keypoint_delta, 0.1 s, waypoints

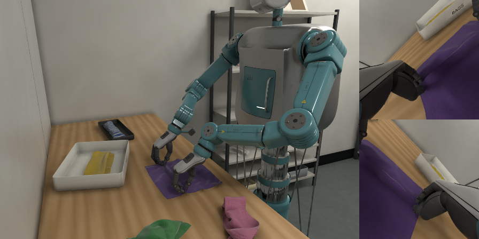R -80 518 1095, 0 100 0, -92 0 -38, 1, tips 17 42 121, 20 57 124, 4 59 124. L 8 518 878, 0 100 0, 93 0 38, 0, tips 17 -43 120, 21 -57 124, 4 -59 123. Base. Camera 532, -1 29 96, 100 2 0

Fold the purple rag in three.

R503501501494500498502500502t500507498i500493498m500496499 L501501501501500499501501499t501488495i499511496m500505499 B500500500
